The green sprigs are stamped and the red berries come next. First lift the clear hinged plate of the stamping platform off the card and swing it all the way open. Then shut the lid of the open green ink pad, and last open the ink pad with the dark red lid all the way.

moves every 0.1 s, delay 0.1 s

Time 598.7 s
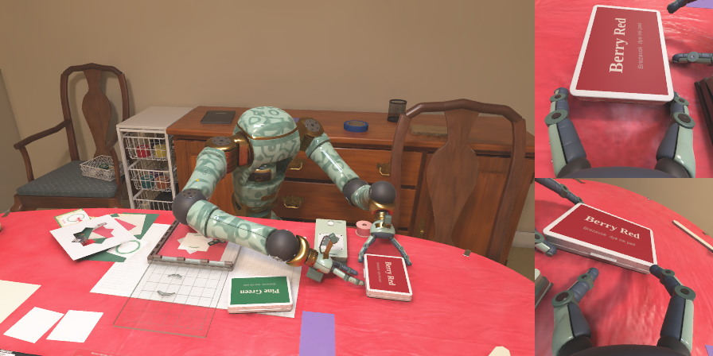C525 R544635410592537485498466406051t500469597i500531597e450612449 L562637427487561422401500517083t500548596i500444593e567638518

R509501500502501500500 L501502501t500478502i500522506
R509501500502501500500t500498500 L501503501t500478501i500521505
Lt500475500i500523505
Rt500497500 Lt500471499i500528505
Lt500470499i500530505
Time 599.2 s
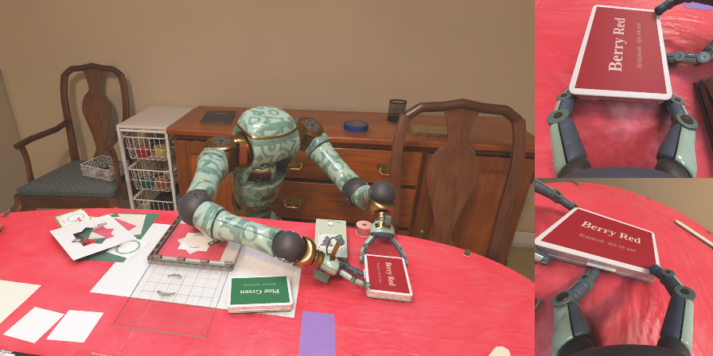C525 R547635410592537485497469405050t500470596i500531597e453613448 L562637427486561422401499517083t500545596i500449595e566638518

Rt500496500 Lt500469498i500533504
R501500501500501500500 Lt500468498i500535504
R502499501503502500500 Lt500467498i500537504
R502498501505502500500 Lt500466497i500539503
R501497501506502499500 Lt500465497i500541503
R501496501506503499500 Lt500464496i500543502
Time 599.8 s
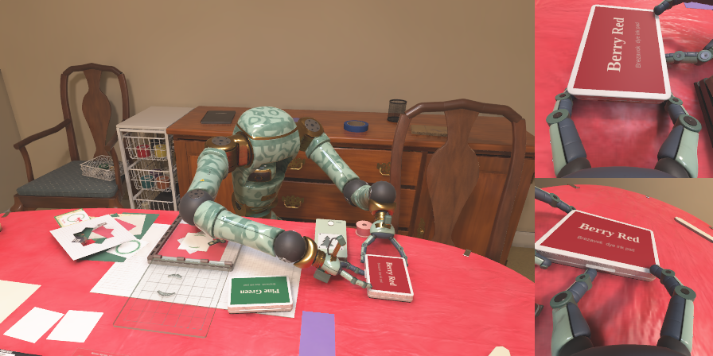C525 R547635409592537485494475403054t500466596i500531597e454612448 L562637427486561422401499517083t500543596i500449595e567638518

R500495501506503499500 Lt500463496i500545502
R501495501505502499500t500501500 Lt500462495i500547501
R501494501504502499500t500502500 Lt500462494i500550500
R501495502505502499500t500503500 Lt500461494i500552500
R501496501505502499500t500504500 Lt500460493i500554499
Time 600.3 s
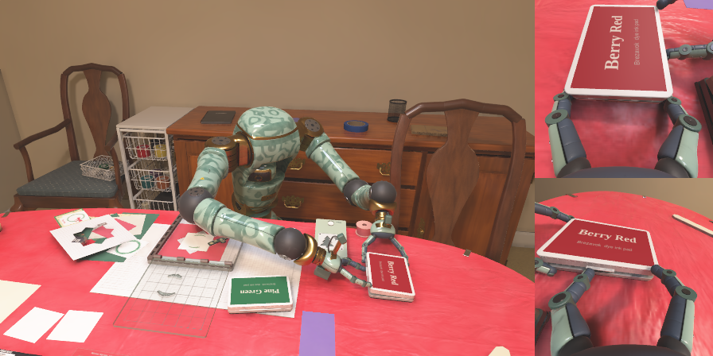C525 R547633409591537484491481402057t500465596i500532597e453610448 L562637427487561422401500517083t500542596i500448594e567638518

R501495501i500496500 Li500556498
R502494501504502499500t500511500i500486499 Lt500459492i500557497
R502494501t500518498i500475496 Lt500458491i500559496
Rt500523497i500468493 Lt500457490i500560494
hold
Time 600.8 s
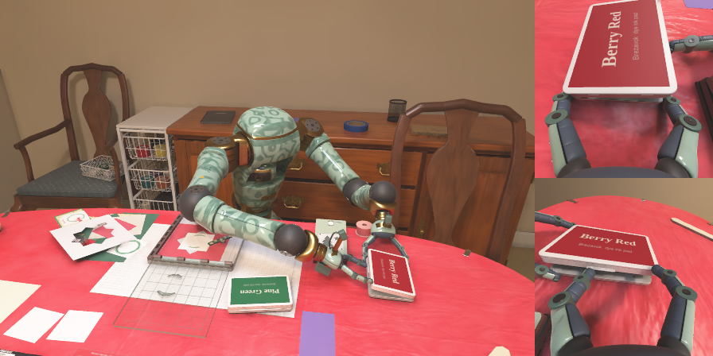C525 R548630409592537485491482402056t500466596i500532597e454609448 L562637427486561422401500517083t500541596i500448594e567638518

Ri500470493 Lt500455488i500562493
Rt500519498i500474495 Lt500454488i500563492
R500499501502501500500t500514499i500481497 Lt500453487i500565491
R500497501494498503500t500511500i500485499 Lt500453486i500566489
R501496501486494505500t500508500i500491500 Lt500452486i500567488
R502497502483493504500t500503500i500498500e505497499
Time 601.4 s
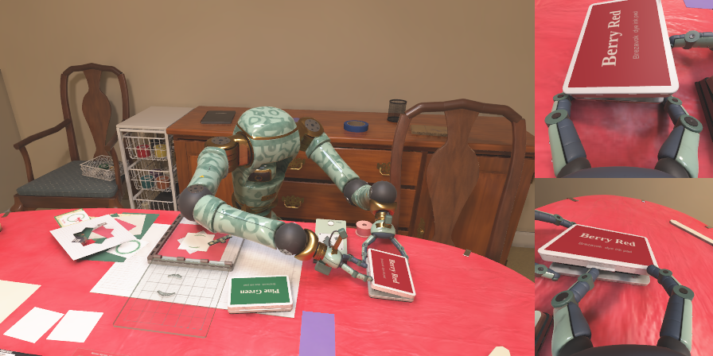C525 R548630409591538484494473404037t500474596i500522596e454608448 L562637427486561422401499517082t500542595i500448594e567638518

R504498503484494503500t500498500i500505501
R507496502488495504500t500492500i500511500
R508495500493496504500t500492500
Rt500493500 L499502501
R501498501t500496500i500503500 Lt500451486i500565489
